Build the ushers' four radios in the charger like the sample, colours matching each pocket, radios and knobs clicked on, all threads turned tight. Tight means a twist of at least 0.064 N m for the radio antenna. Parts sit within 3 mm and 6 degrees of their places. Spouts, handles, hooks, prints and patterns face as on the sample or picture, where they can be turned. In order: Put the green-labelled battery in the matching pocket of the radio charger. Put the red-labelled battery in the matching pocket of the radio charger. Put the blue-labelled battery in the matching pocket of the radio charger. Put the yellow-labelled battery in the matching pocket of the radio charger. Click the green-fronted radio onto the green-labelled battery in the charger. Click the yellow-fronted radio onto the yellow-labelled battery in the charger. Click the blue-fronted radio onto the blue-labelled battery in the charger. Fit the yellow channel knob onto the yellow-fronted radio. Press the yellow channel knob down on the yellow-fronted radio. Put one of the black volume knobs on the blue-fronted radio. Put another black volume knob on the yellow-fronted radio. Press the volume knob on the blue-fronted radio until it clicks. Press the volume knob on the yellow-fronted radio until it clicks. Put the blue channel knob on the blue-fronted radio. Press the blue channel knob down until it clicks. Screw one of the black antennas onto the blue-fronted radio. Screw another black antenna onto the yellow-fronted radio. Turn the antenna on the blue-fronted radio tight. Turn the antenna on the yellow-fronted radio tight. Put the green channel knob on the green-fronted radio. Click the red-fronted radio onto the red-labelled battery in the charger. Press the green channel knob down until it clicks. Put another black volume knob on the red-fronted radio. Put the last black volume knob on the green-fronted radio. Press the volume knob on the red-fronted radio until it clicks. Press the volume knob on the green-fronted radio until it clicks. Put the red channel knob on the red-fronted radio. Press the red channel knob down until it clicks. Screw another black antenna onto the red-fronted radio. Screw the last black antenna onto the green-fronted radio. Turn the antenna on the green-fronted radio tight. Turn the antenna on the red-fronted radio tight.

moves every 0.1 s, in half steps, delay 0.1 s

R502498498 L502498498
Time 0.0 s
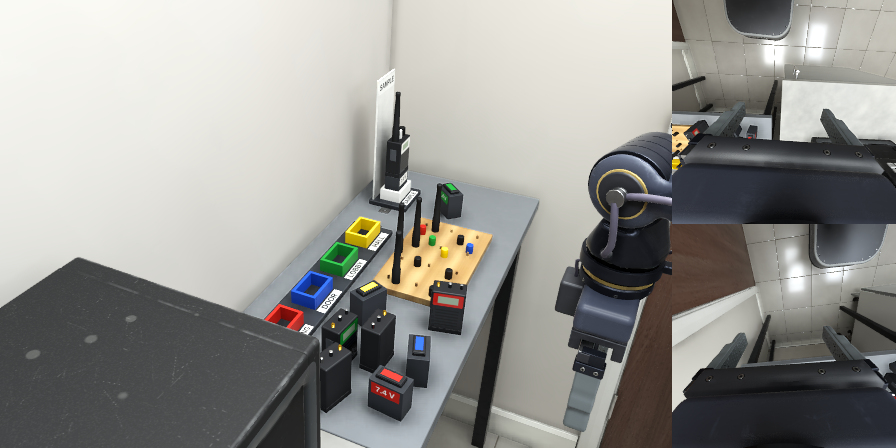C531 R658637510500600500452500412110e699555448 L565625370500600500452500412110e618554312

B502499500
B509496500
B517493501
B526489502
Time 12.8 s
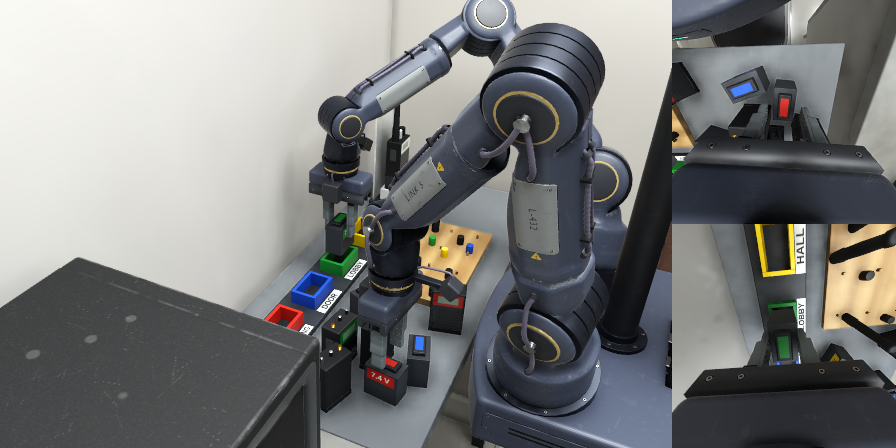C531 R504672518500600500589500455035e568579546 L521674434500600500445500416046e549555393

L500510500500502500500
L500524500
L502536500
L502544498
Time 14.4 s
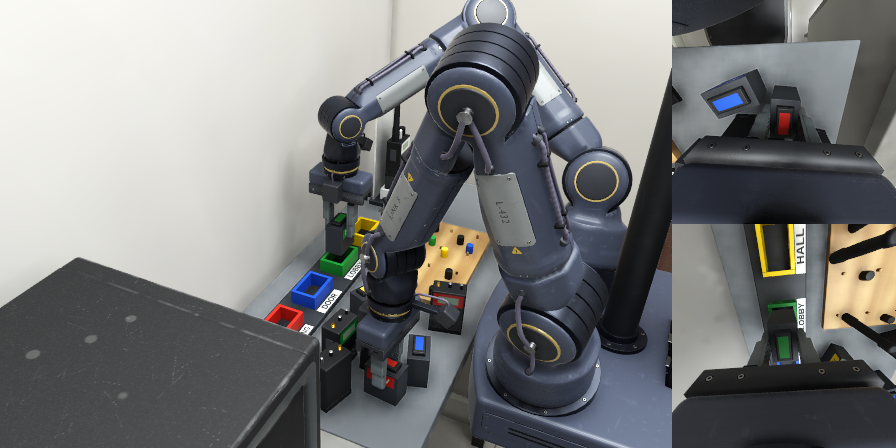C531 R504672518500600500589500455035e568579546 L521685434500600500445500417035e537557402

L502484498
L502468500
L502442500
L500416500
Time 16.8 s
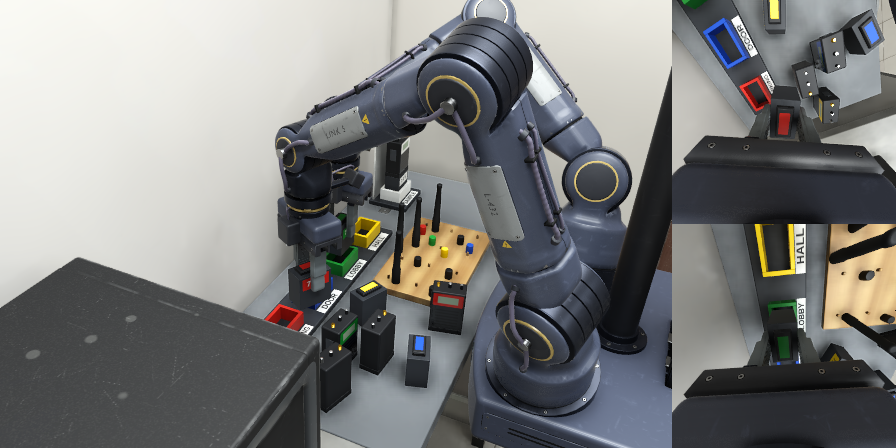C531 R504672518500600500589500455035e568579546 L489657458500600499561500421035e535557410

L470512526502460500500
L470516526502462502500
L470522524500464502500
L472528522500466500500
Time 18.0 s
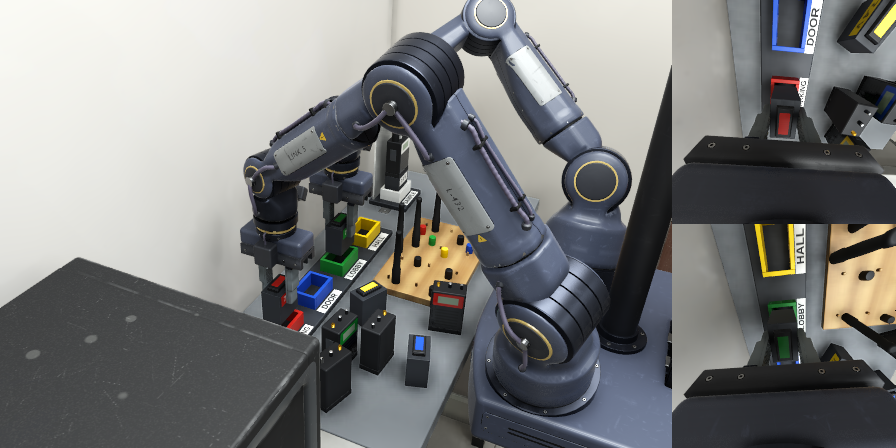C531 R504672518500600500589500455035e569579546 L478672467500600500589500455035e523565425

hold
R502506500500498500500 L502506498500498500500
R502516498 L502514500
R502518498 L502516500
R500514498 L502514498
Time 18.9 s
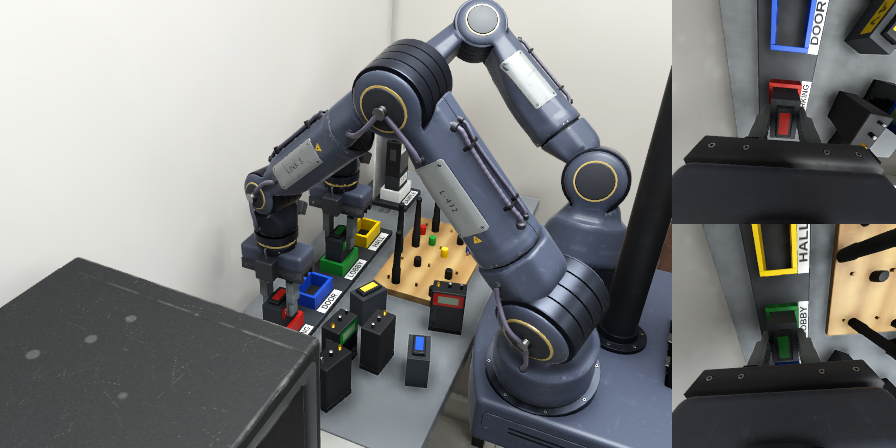C531 R503680518500600500590500456035e565583547 L478681467501600499590499456035e520568428

R502512500 L502512498502500502500
hold
L502500500
hold
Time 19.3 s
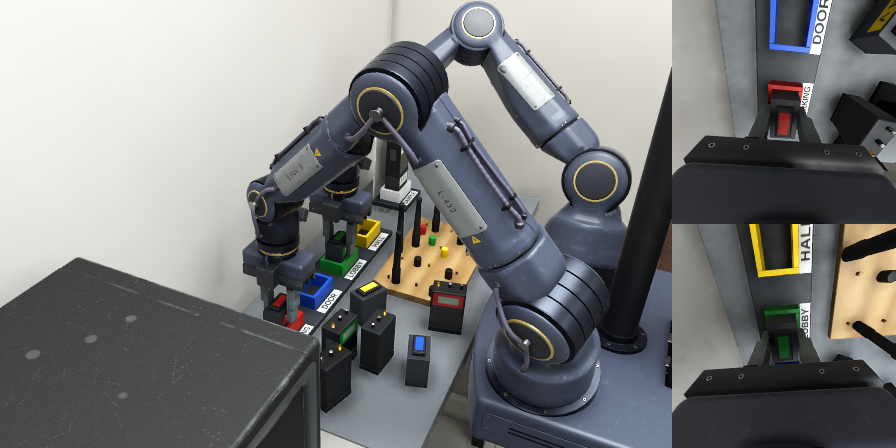C531 R503682518500600500590500456035e564584547 L478682467500600500590500456035e520569429

R502498498500500500511 L502502500500500500511
hold
hold
hold
hold
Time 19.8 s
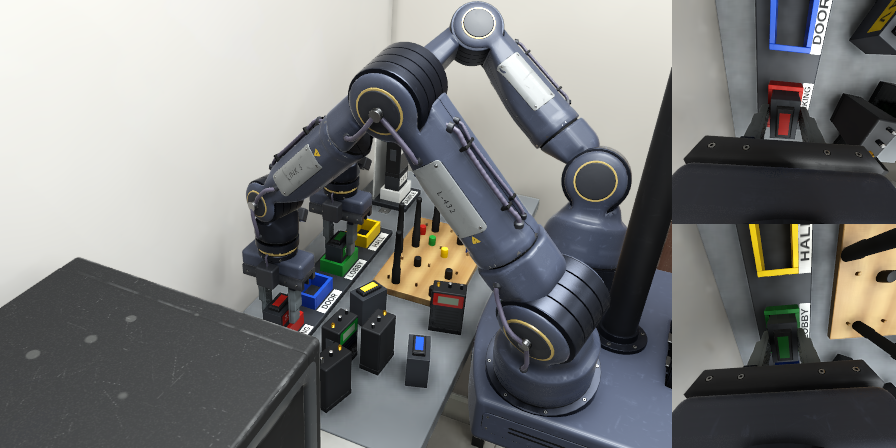C531 R503682518500600500590500456045e565584547 L478683467500600500590500456046e519569429

hold
L502494498
L502484498
L502468498500502500528
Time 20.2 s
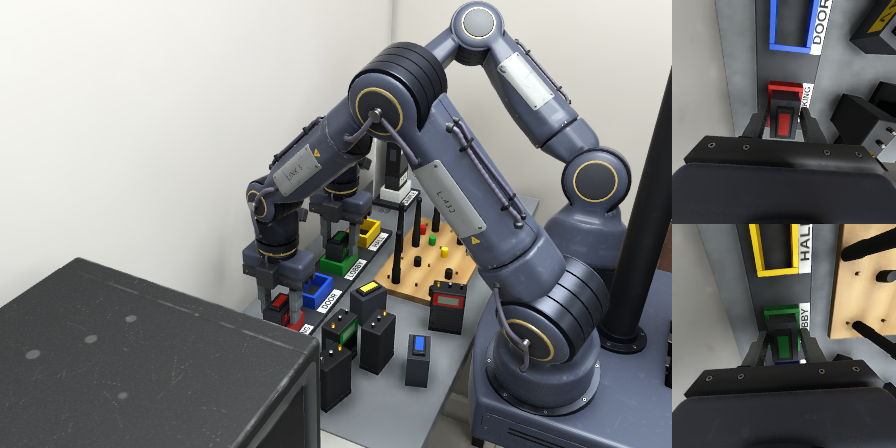C531 R504682518500600500590500456046e565584547 L478681467500600500590500456046e520568429

R502486500 L507444497500504500500
R502468498500498500528 L515428495500508500500
R503444495500496500500 L534438485500520500500
R505430489500490500500 L552460477500532500500
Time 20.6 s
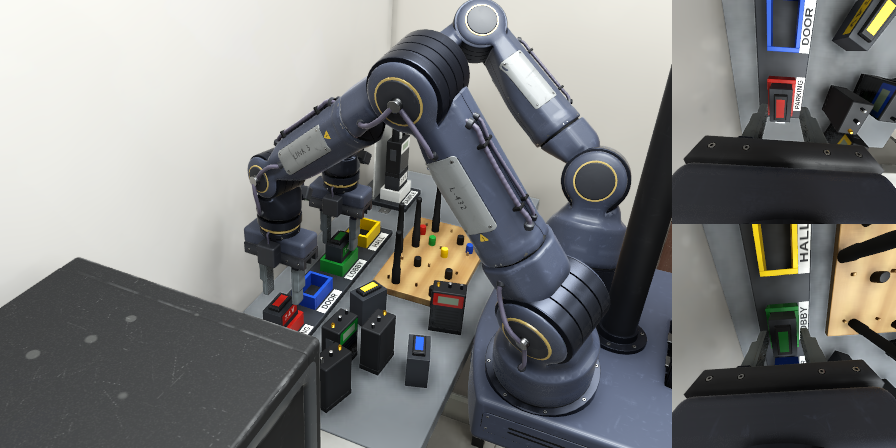C531 R504676518500600500590500457046e567581547 L482669466500600500586500448059e527562422

R510440476500478500500 L561476475500538500500
R515462462500468500500 L561484475500538500500
R516480456500462500500 L559490474498538500500
R516488455500460500500 L562494473498538500500
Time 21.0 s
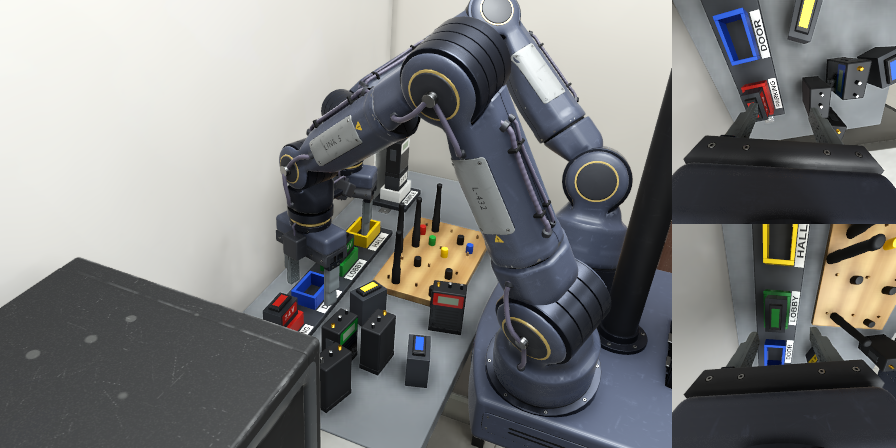C531 R506666511500600500598500478074e570577545 L495665460500600500567500426074e535558413

R516490455500462500500 L561496475500538500500
R516492455500462500500 L561496475500538498500
R516496455500462500500 L561498475500538498500
R516500456500462500500 L561498475500538500500
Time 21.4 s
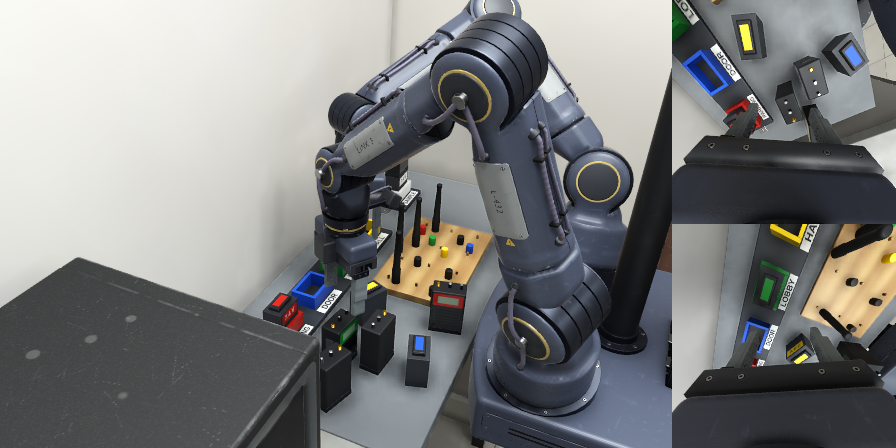C531 R510665501500600500600500507074e569576543 L508665455500600500543500410074e541555405

R516500456500462500500 L561500475500538500500
R516500456500462500500 L561502475500538500500
R516502456498462500500e484512496 L561504475498538500500
R518506457500462500500e482514496 L563506475498538500500
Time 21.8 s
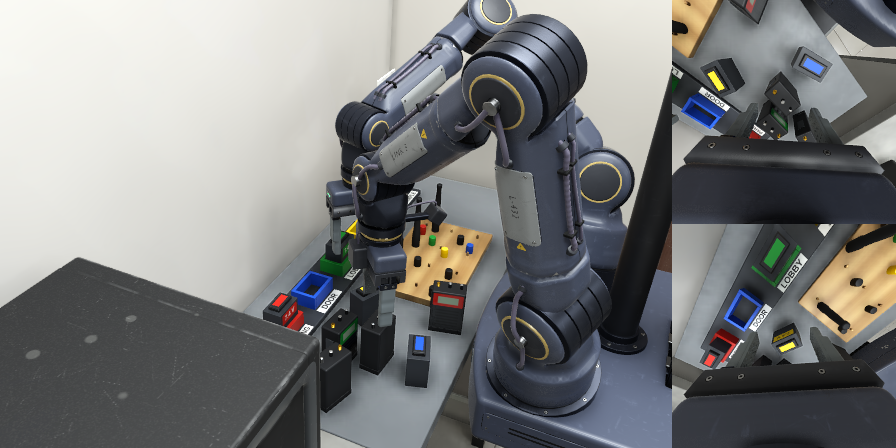C531 R513665491500600500593500536074e566578541 L521665450500600500515500401074e548554398

R516508458500464500500 L557510476500536500500
R515512460500466500500 L552514477500532500500
R513520468500472500500 L545522482500528498500
R510526476500478500500 L536528488500522498500
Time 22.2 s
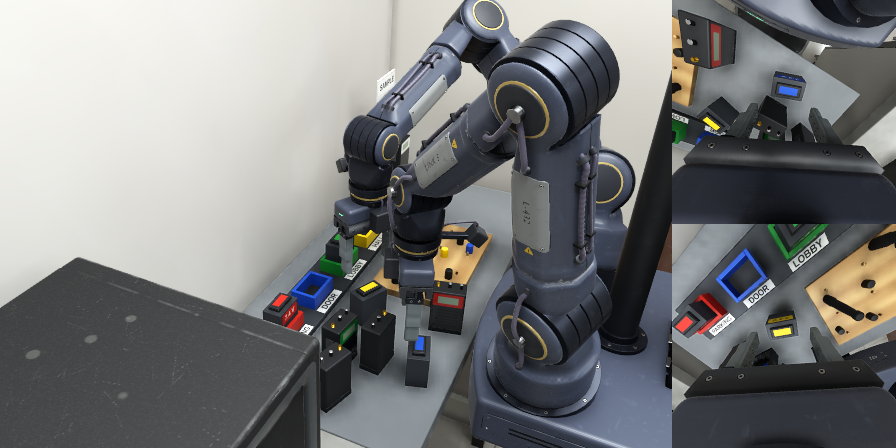C531 R516669483500600500581500558074e562580539 L532669445500600500491500400074e551554394

R505526485500488500500 L522528493
R503522495498496500500 L509522498500504500500
R502512500 L504512499
R504506501 L502506500
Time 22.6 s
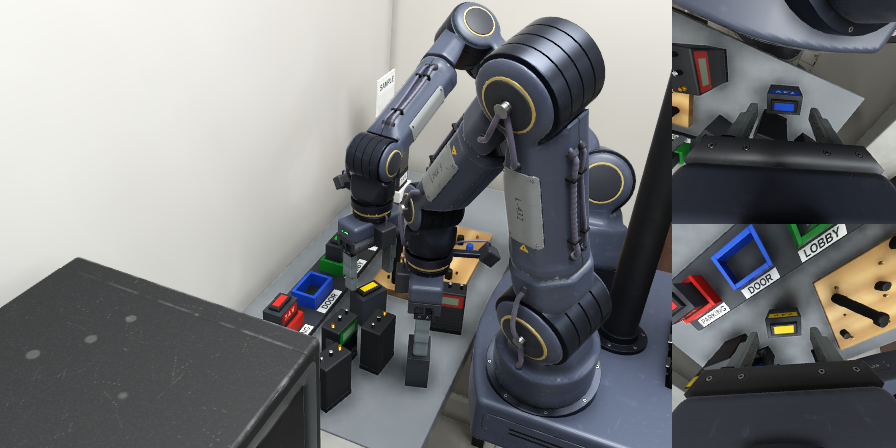C531 R516673481500600500578500563074e559582538 L535674444500600500485500401074e549554397

hold
hold
R500498500
hold
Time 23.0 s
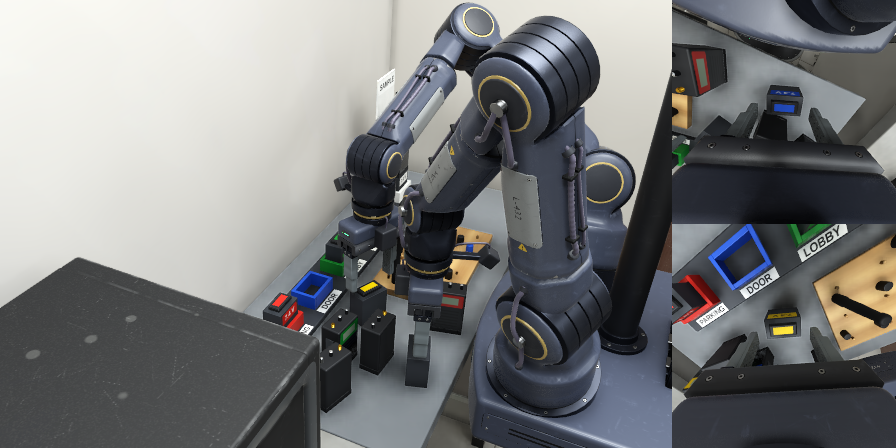C531 R516674481500600500578500563074e559582538 L535674444500600500485500401074e548554398

R502500500 L502500498
R502510500 L500510498
R502522500 L500522500500498500500
R500536500 L500536500
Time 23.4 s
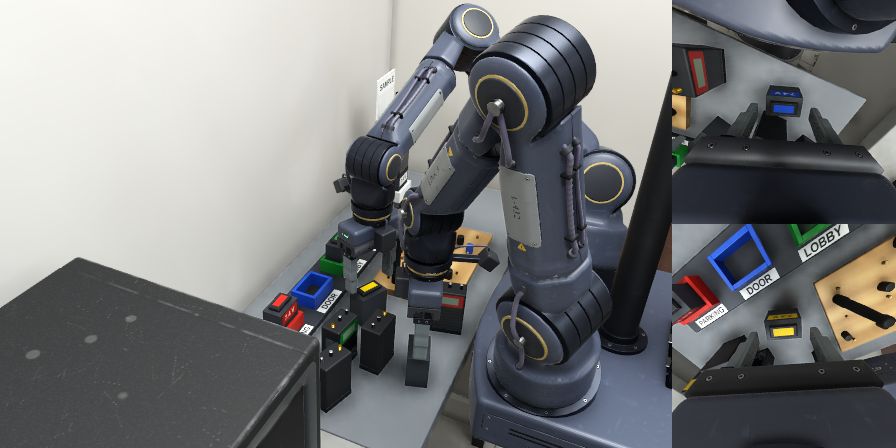C531 R516676481500600500578500563074e558584538 L535676444500600500485500401074e546554400

R502544500 L502544498
R502540500 L502540498
R502528498 L502528500
R502514498502500502500 L504514501
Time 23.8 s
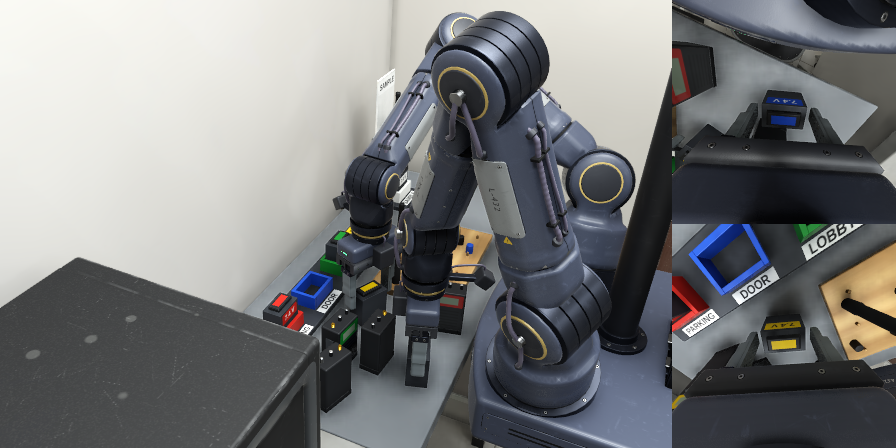C531 R516685481501600500578500563074e555587537 L534685444500600500486500401074e539556410

hold
hold
R502498500500500500460 L500498500500500502460
R502500500500500500460 L500498500500500500460
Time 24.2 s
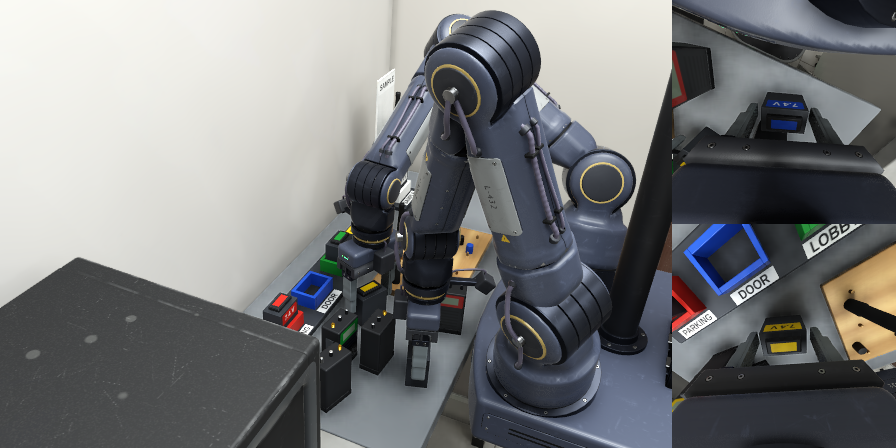C531 R516685481500600500578500563074e554587537 L535685444500600500486500401074e539556411

R502500500500500500460 L502498498500500500460
R502498500500500500460 L502498498500500500460
R502498500500500500460 L502500500500500500460
R502498498500500500490 L502500500500500500490
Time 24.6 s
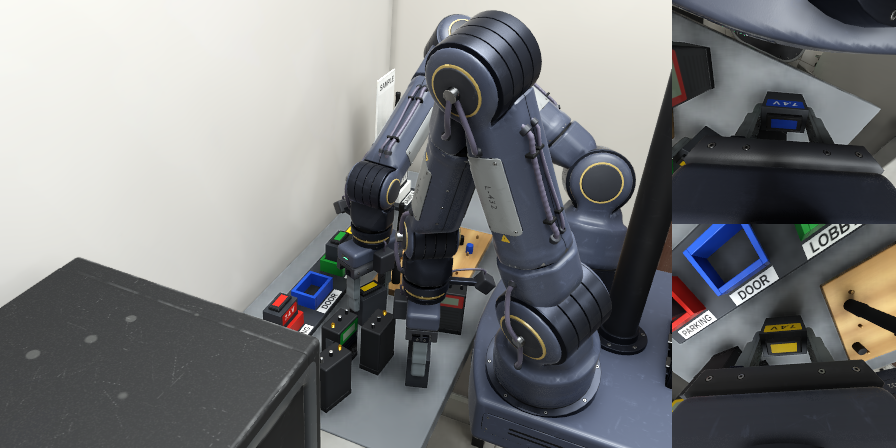C531 R516685481500600500578500563058e554587537 L535685444500600500486500401058e539556411

R502496498500500500490 L502500500500500500490
R502486500500500500490 L502500500500500500490
R500468500
R500444500
R502422500
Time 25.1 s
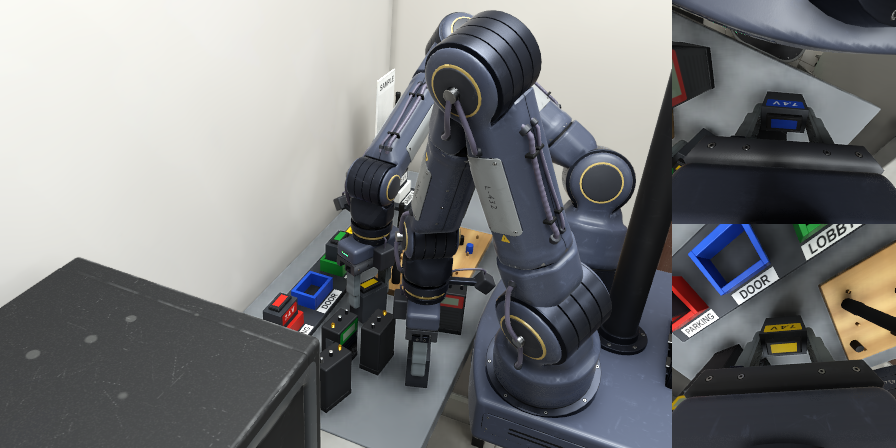C531 R516681481500600500578500563058e557584537 L535685444500600500486500401057e539556411

R502406500
R502404498e534470506
R502426498
R502452500500508500500
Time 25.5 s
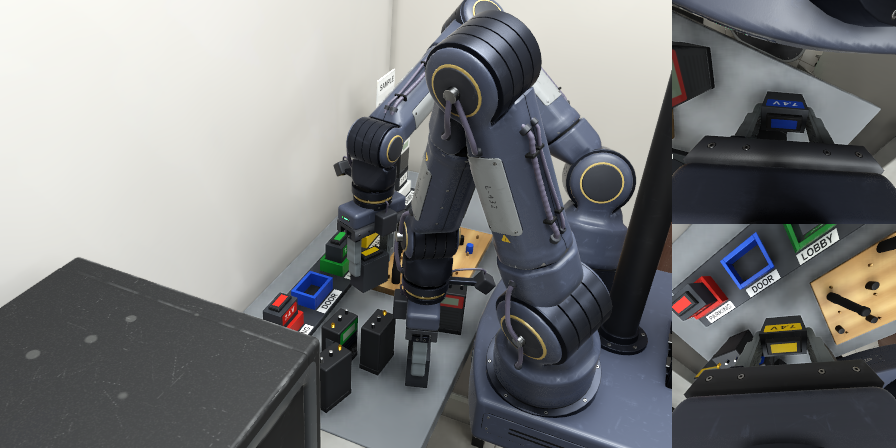C531 R516662481500600500578500563058e564578538 L535685444500600500486500401057e539556411

R502478500500546500500
R502492500500586500500
R502498498500606500500
R502498498500606500500
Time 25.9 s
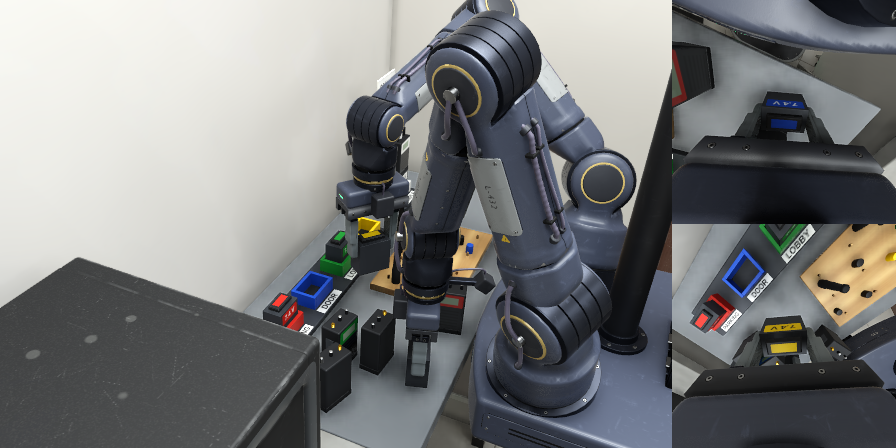C531 R516658481500600500597500524058e567573534 L535685444500600500486500401057e539556411

R502498500500608502500
R502498500500610500500e511482478
R502498500500608500500
R502496502500602500500 L502498500
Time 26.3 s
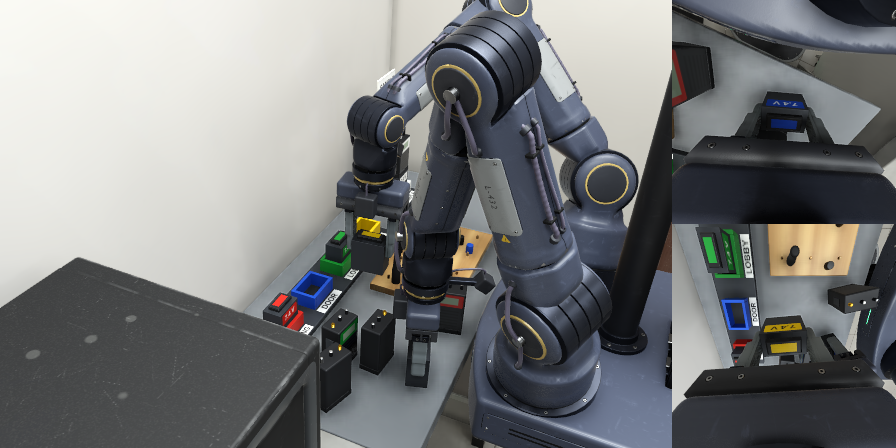C531 R516658481500600500584500446058e570568529 L535685444500600500486500401057e539556411

R502492509500568500500 L502488500
R502488519500532500500 L502472500
R504490538500522500500 L502448502
R504494554500526500500 L500426508
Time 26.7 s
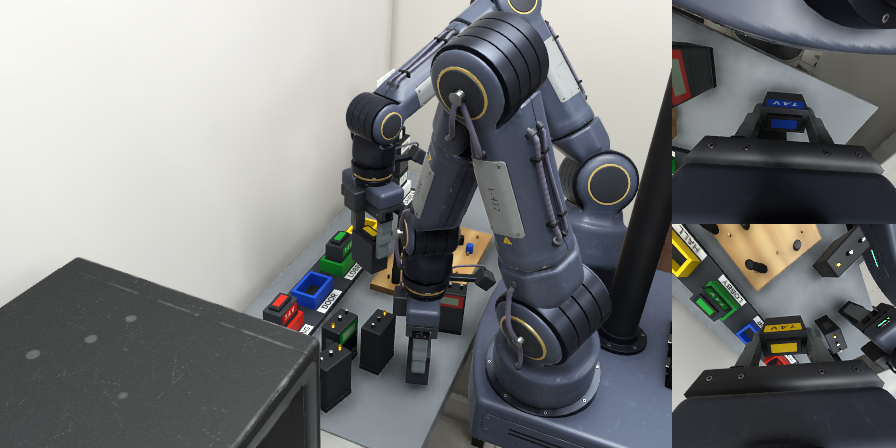C531 R516657484500600500553500415058e573566528 L535681444500600500486500401057e543555404

R503496568500532500500 L499410520500502500500
R504498575500536500500 L496404534500506500500
R503500579500538500500 L492412554500508500500
R503502577502538500500 L486430571500508500500
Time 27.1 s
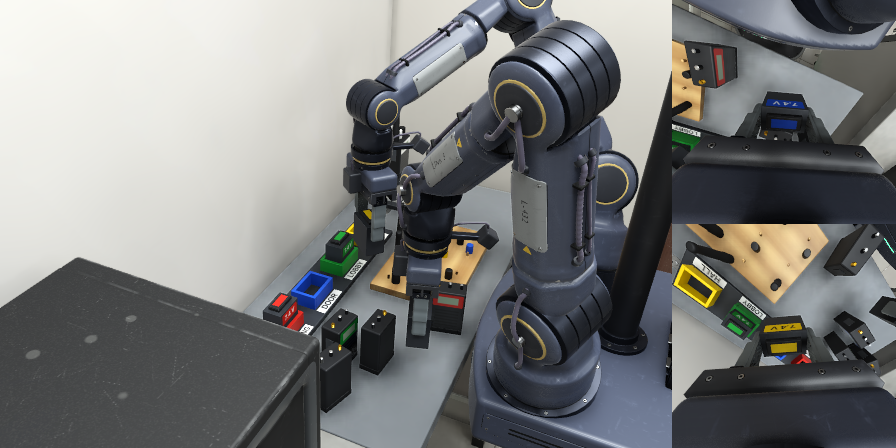C531 R516657499500600500530500404058e579564533 L534662450500600500483500401057e553554393

R503504579502538500500 L475450584500510500500
R503504579500538500500 L463470590500512500500
R503506577500538502500 L453490590500514500500
R503506577500538502500 L444504586502516502500
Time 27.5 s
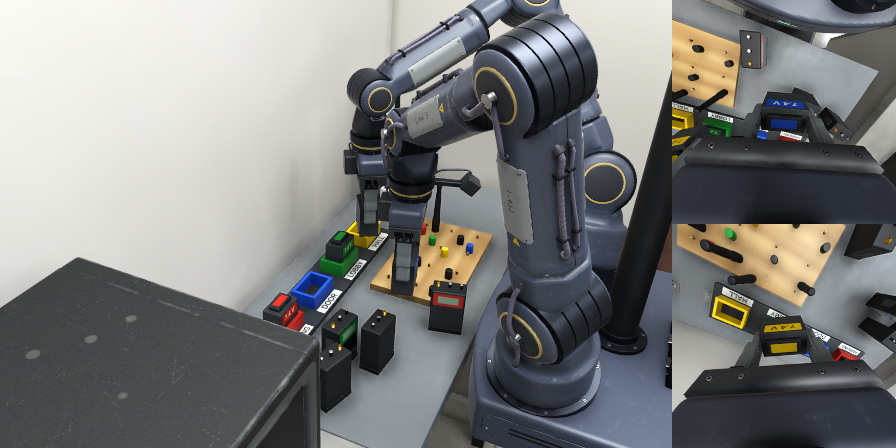C531 R516658516500600500501500400058e584564537 L527653468501600499475500403057e544554407

R503510577500538500500 L434514575502514502500
R503514577502538500500 L425522567502514500500
R503522570502534500500e499512524 L419528558500514500500
R502526564500532500500e492516525 L415530548500512502500
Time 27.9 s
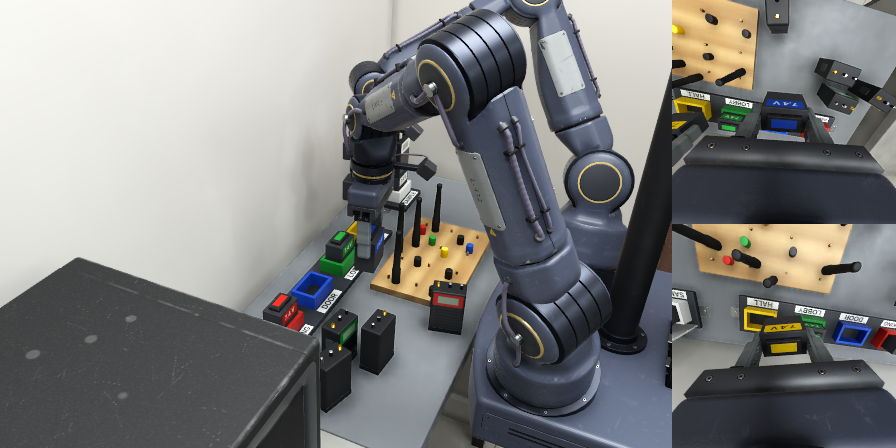C531 R516661533500600500472500404058e585565541 L511657484501600500464500407057e532560423

R503534552500526500500 L420534535502510502500
R504538536500518500500 L427538524502510500500
R502532517500510500500 L444538514502508500500
R501522504 L461538508
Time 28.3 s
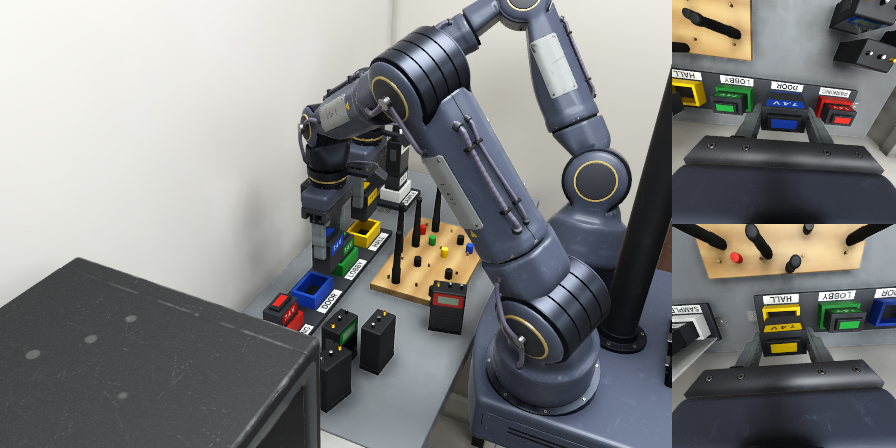C531 R516669544500600500456500410058e582569545 L495665492501600500457500410057e522567431

R502512498 L483530502e477522511
R502504498 L496520499
L500510498
hold
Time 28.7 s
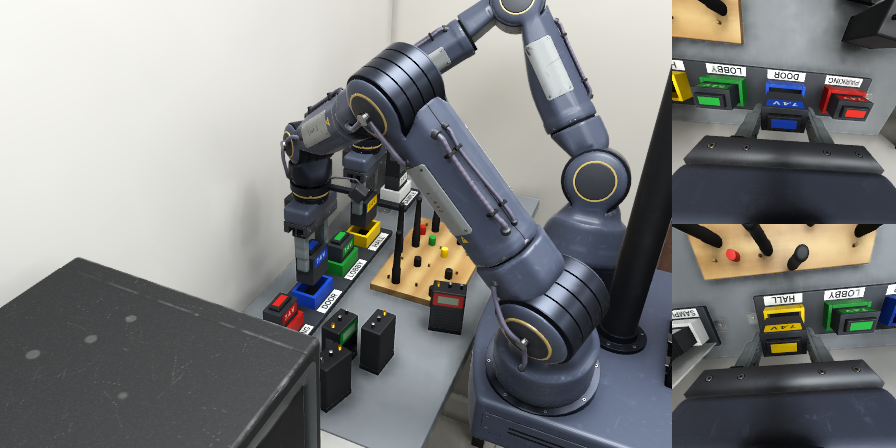C531 R516672544500600500456500410058e582569545 L491672493500600500456500410057e519571433

hold
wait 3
R501498496
hold
hold
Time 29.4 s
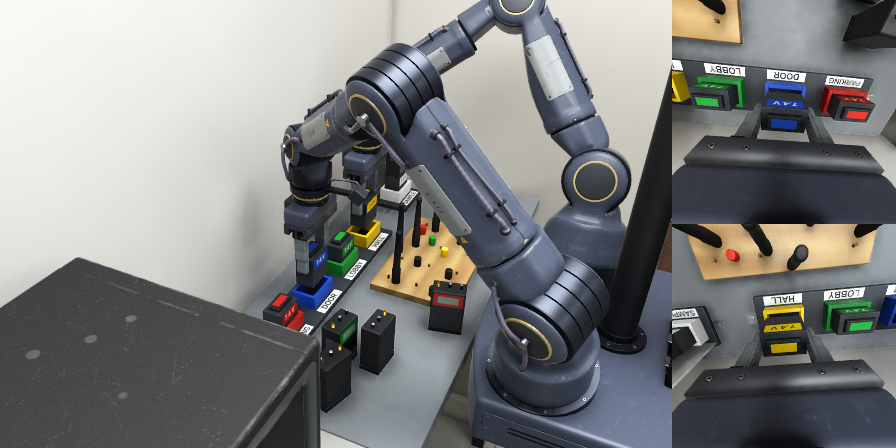C531 R516672544500600500456500410058e581569545 L491672493500600500456500410057e519571433

hold
R500506498 L500508498500502500500
R501514496 L500516498
R502516498 L500516498
R502514498 L502514498
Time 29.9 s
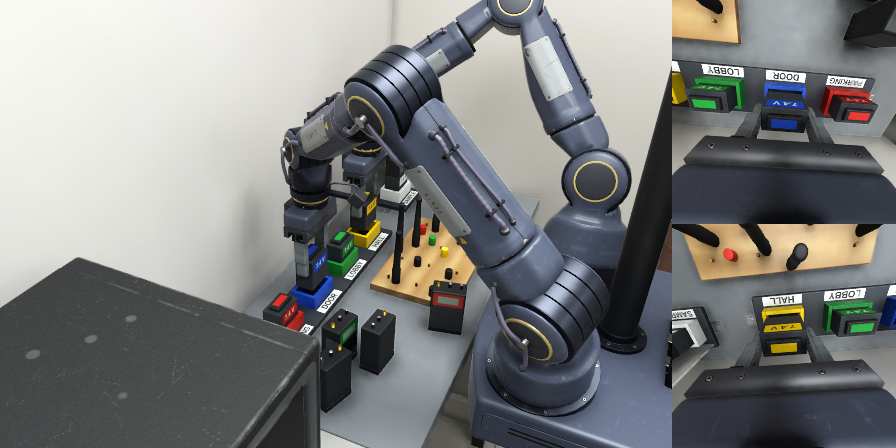C531 R516675543500600500456500410058e580570545 L491675493500600500455500410057e518572434

R502518498 L503518497
R500524498 L502524498
R500526498 L500524498
R502524498 L500522498
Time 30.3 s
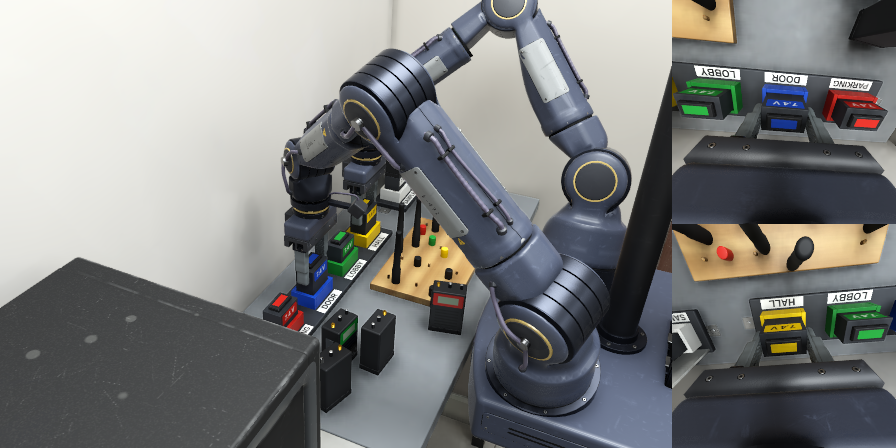C531 R516680543500600500456500410058e577572546 L491680493500600500455500411057e516574436

R502512498 L502512498
L502502498
hold
hold
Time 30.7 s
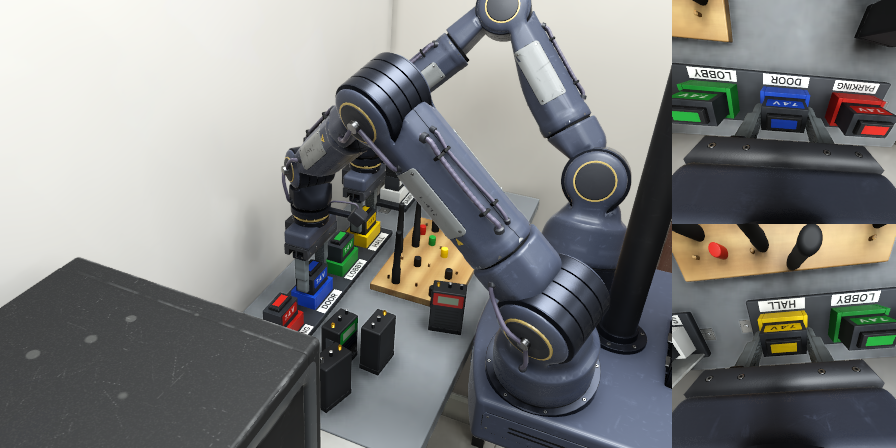C531 R516682543500600500456500410058e576573546 L491682493500600500455500411058e516574437

R502500498500500500512 L502502498500500500512
hold
hold
hold
hold
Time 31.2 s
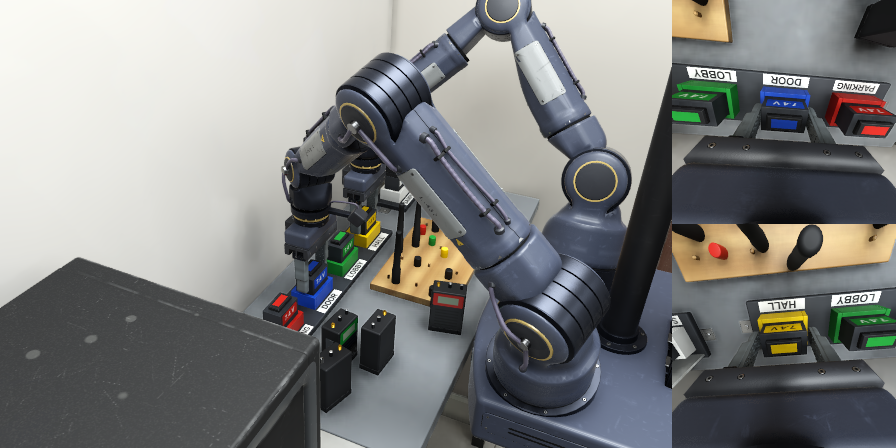C531 R516682543500600500456500410070e576573546 L491683493500600500455500410070e516575437

hold
R500492498 L500492498
R500482498 L500482498
R500464498 L502464498
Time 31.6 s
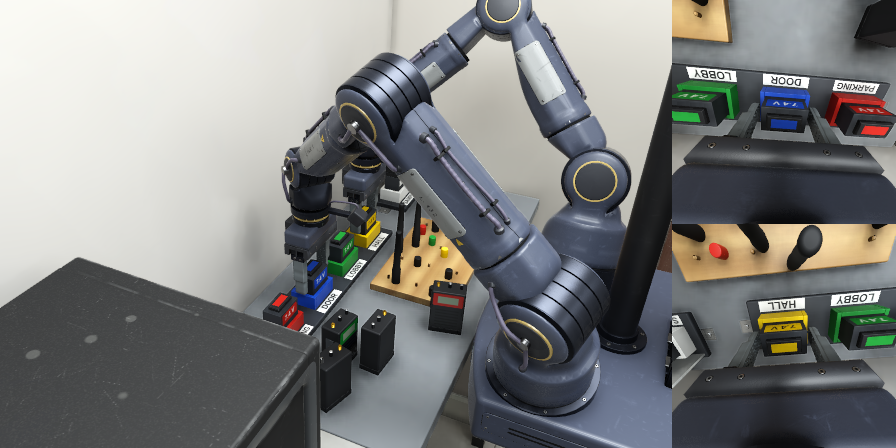C531 R516681543500600500456500410070e577572546 L491681493500600500455500410070e516574436

R502442498 L502444498
R512426494500498500470 L506434483500502500504
R525416487500492500500 L515432454500504500500
R548426476500486500500 L522446429500506500500
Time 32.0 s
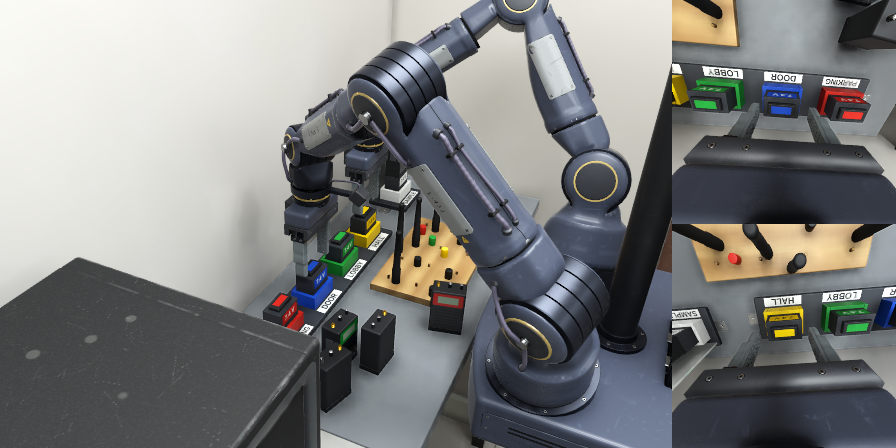C531 R519666542500600500458500409068e586566543 L492668488500600500454500411070e521567428

R569440466500478500500 L526462414500508500500
R582460463500474498500 L529476408500508500500
R587474460500474498500 L529484406500508500500
R589484459500472500500 L527490410500508500500
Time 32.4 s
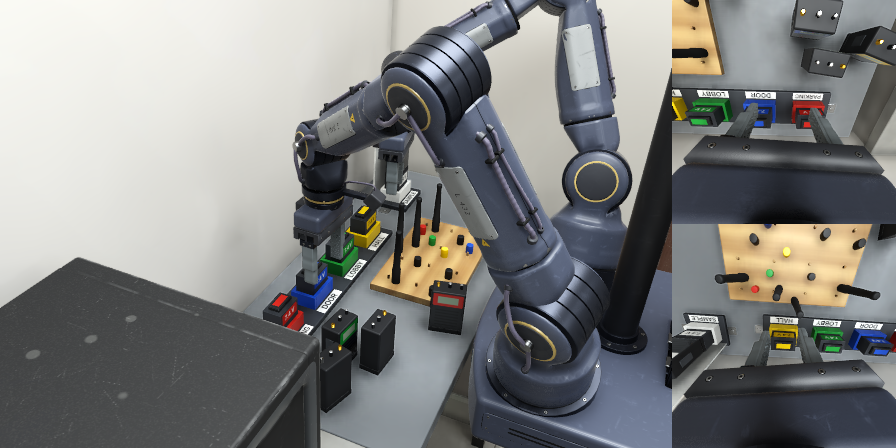C531 R535657535500600500475500403040e603559538 L498662469500600501449500414074e530560412

R592490457500470500500 L525496416498506500500
R589492459500472500500 L522504431498504500500
R582492463500476500500 L516514448500504500500
R568494470500480498500 L511520468
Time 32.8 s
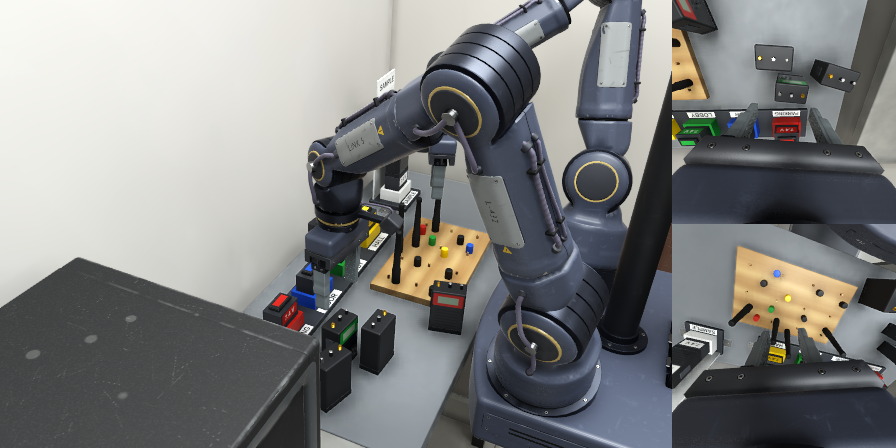C531 R554655527499600500495500400040e621555532 L503663454500600500445500416074e537557402

R555496476498482498500 L505520485
R539496482498486500500 L501514496
R528496486500492500500 L502508500
R516498491 L502502500
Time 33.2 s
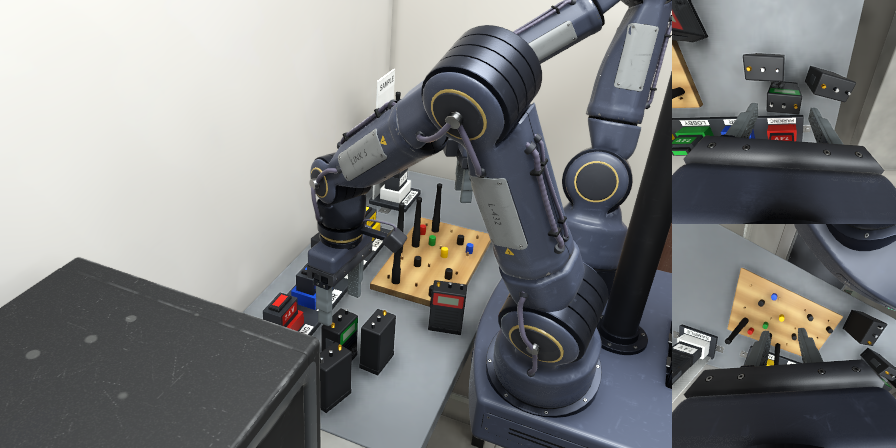C531 R563654523499600500506500400040e630555528 L503666452500600500445500416074e536557402

R509498496500498500500
hold
hold
R500500500
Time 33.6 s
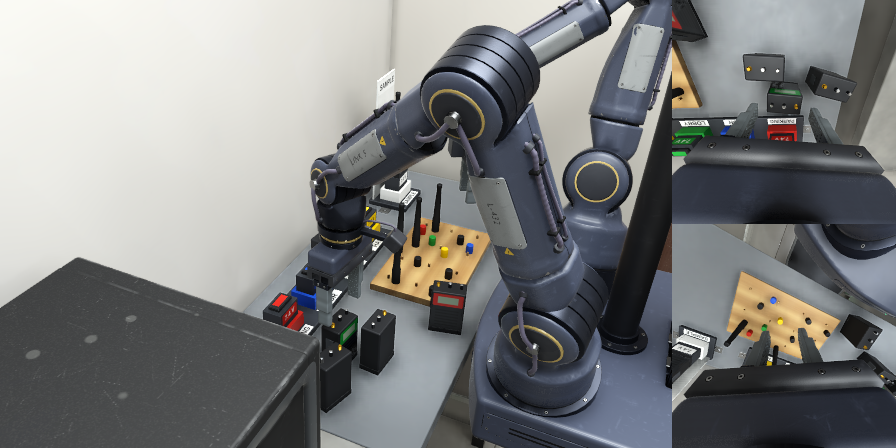C531 R564654522499600500507500400040e631555527 L503667452500600500445500416074e536557402

L502504498500502500500
L502514498
L502526498
L502538498
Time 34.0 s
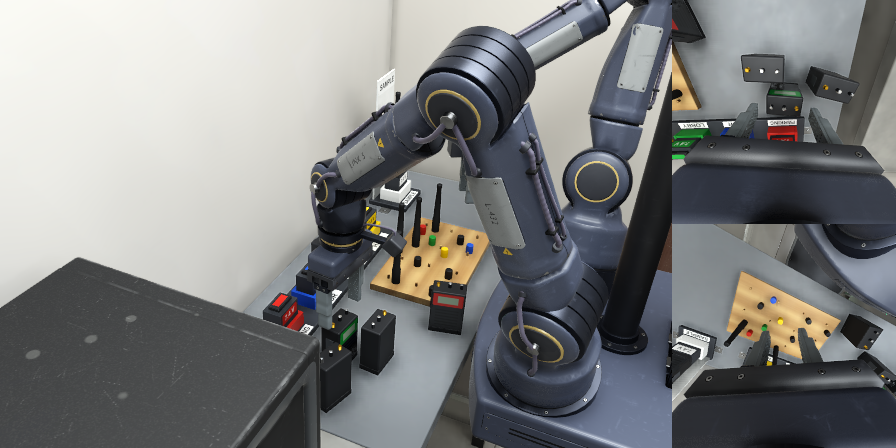C531 R564654522500600500507500400040e631555527 L503670452500600500444500417074e534558404

L500540500
L500536500
L502528498
L502520498
